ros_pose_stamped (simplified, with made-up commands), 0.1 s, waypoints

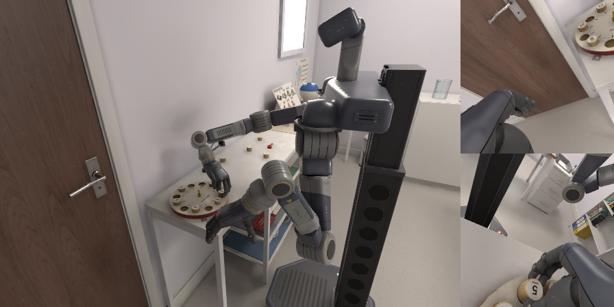R 447 122 844, 0 0 -100, -92 38 0, 23, tips 15 26 124, 25 65 125, 6 64 125, -10 43 56, -22 42 51. L 252 426 930, 0 0 -100, -98 -20 0, 96, tips 15 12 123, 21 -106 124, 4 -106 125, -13 -107 122, -28 -104 102. Base. Camera 16 900 1430, 40 -81 -42, -90 -43 -4
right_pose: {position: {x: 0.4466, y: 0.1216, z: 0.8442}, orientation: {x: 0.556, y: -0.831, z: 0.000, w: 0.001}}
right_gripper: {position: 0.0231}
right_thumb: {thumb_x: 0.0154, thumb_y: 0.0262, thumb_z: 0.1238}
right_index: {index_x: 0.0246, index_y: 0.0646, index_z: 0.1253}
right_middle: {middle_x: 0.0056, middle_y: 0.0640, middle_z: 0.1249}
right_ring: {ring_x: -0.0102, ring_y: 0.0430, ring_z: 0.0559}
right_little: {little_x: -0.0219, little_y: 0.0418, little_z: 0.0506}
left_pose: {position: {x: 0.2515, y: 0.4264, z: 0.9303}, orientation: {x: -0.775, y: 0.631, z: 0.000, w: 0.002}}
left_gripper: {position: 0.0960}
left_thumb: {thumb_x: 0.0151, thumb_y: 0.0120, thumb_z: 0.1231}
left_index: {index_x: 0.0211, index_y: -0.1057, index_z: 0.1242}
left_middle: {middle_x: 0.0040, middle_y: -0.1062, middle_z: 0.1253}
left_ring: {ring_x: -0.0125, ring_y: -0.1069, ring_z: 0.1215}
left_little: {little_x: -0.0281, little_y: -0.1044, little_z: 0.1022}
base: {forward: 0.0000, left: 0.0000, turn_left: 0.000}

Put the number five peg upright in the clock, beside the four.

right_pose: {position: {x: 0.4470, y: 0.1213, z: 0.8386}, orientation: {x: 0.553, y: -0.833, z: -0.001, w: 0.000}}
right_gripper: {position: 0.0093}
right_thumb: {thumb_x: 0.0185, thumb_y: 0.0581, thumb_z: 0.1109}
right_index: {index_x: 0.0213, index_y: 0.0461, index_z: 0.1186}
right_middle: {middle_x: 0.0053, middle_y: 0.0491, middle_z: 0.1179}
right_ring: {ring_x: -0.0106, ring_y: 0.0425, ring_z: 0.0557}
right_little: {little_x: -0.0212, little_y: 0.0410, little_z: 0.0513}
left_pose: {position: {x: 0.2515, y: 0.4265, z: 0.9302}, orientation: {x: -0.775, y: 0.632, z: 0.000, w: 0.000}}
base: {forward: -0.0001, left: -0.0004, turn_left: 0.000}
